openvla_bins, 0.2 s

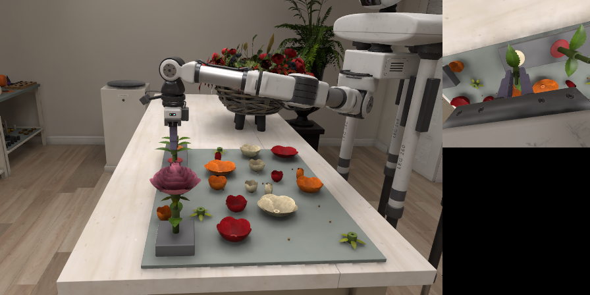R -144 -9 1020, -4 94 33, -10 -33 94, 16. Base. Camera 1381, 4 -94 -33

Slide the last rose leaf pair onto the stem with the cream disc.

128 129 128 128 128 128 35 128 128 128
